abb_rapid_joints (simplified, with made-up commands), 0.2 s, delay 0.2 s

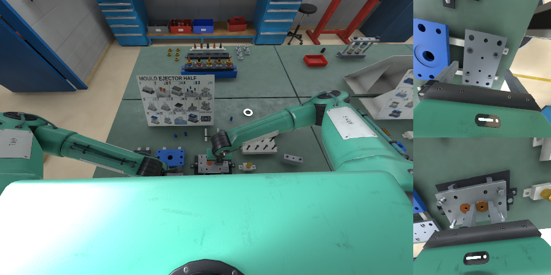R joints 69 26 -113 120 -124 73 -77, 350 -62 71, -1 1 -100, -1 -100 -1, 29. L joints 67 46 -125 136 39 -70 15, 260 191 66, -1 0 -100, -100 0 1, 110. Torso joints 827. Base. Head -2 61. Camera 121 -1 749, 48 -1 -88, -3 -100 0
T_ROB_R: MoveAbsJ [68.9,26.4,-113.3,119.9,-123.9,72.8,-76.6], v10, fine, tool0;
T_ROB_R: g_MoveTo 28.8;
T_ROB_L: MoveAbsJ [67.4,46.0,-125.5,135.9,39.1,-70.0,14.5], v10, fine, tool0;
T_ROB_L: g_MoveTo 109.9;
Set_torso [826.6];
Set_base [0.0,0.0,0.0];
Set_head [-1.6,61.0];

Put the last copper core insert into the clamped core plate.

T_ROB_R: MoveAbsJ [68.9,26.4,-113.3,119.9,-123.8,72.9,-76.6], v10, fine, tool0;
T_ROB_R: g_MoveTo 20.1;
T_ROB_L: MoveAbsJ [65.1,45.4,-126.0,132.3,37.2,-67.6,13.4], v100, fine, tool0;
